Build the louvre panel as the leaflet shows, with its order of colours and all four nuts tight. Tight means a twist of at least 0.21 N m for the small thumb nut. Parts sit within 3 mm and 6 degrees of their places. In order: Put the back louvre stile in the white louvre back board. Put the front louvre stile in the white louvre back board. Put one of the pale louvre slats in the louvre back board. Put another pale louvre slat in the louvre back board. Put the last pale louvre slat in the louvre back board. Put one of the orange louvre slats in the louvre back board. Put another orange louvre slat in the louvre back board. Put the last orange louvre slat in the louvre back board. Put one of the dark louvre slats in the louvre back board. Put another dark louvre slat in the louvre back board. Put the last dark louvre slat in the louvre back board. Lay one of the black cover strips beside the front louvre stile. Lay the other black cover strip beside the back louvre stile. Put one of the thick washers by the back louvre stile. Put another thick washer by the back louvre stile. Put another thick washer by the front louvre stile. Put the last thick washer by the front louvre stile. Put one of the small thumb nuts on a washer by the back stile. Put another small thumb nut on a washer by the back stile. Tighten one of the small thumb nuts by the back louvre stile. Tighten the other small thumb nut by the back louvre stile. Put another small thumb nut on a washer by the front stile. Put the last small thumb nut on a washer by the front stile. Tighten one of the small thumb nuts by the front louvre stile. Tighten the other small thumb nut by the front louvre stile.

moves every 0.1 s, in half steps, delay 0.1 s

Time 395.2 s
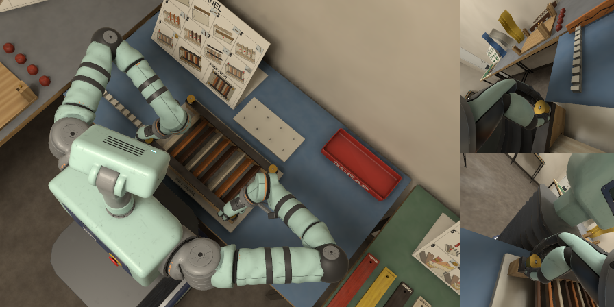C571 R519850317501600500403501477020t513523604i520555605m505556605e571772272 L451849378500600499600500500020t514477604i520443606m506445604e426782425

R496496501502602500500t501508498i499497499m500497499 L498498500500604498500t499493498i499505499m500503499
R498496500502590502500t500499500i500499500m500499500 L498498500500592498500t501500500i500501500m500501500
R496496503500564502500i500501500m500501500 L500498500502564500500t500501500i500499500m500499500
R496498503500528502500t500498500i500501500m500501500 L500498500502530500500t500502500i500498500m500498500
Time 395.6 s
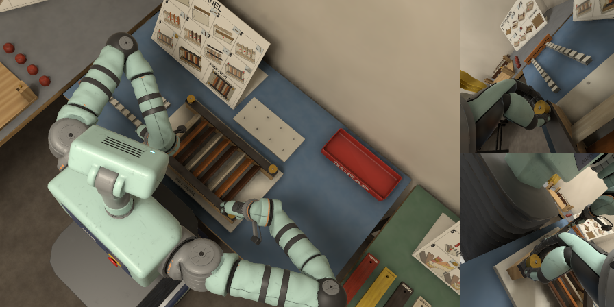C571 R519849317500600500412500548022t512522604i521556605m505557605e568770253 L451849378500600499574500433022t514478604i520442606m506444605e437782422

R498498500500488500500t500498500i500502500m500502500 L500498502500490498500t499502500i500498500m500498500e492506502
R498498500500448500500i500503500m500503500 L500498500500448498500t500503500i500498500m500497500
R498498500500420500500t501498500m500502500e516504568 L498500500500418500500
R498498500500402500500i500502500 L498500500500402500500
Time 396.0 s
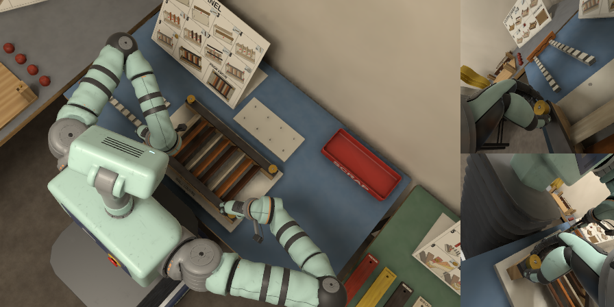C571 R518850317500600500407500537026t512520604i521557605m505559605e568771254 L451849378500600500582500442026t514480604i520440606m505442605e437782422

R496496501500394498500t500499500 L498498500500394500500t499501500
R496496499500392498500i500501500 L496496499500392500500t499501500m500499500
R496496499498390498500m500501500 L496498499500392500500e420510516
R496496499498390498500i499501500 L498498498500394500500i500500499
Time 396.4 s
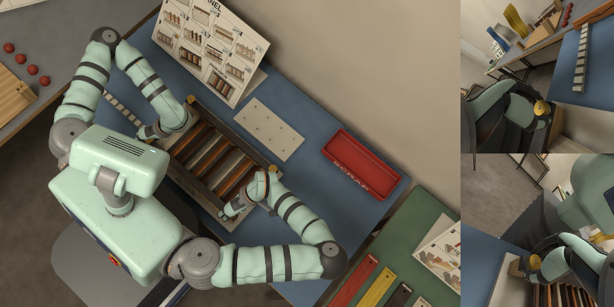C571 R519850317500600501408500461028t513518604i521559605m505560605e571771274 L451849378500600500598500518029t513481604i520439606m505440605e426781426

R496496499500390498500 L498498498500394500500
R498498498500390498500 L498498498500392498500
R500498498500390498500e456466605 L498498500500392498500
R500496498500392498500 L498498500500392500500
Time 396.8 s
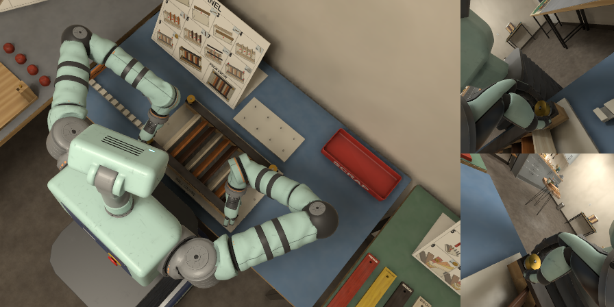C571 R518850318499600501478500402029t512518604i520560605m505561605e566767297 L451849378500600500544500590029t513482604i520439605m505440605e405783427

R500496498500392498500 L498498498500392500500
R502496498502390498500 L497498496502392498500
R502498498502396498500t500505500i500495500m500495500 L497498496502398498500t500496500i500504500m500504500
R501498496500410498500 L499496496500410498500
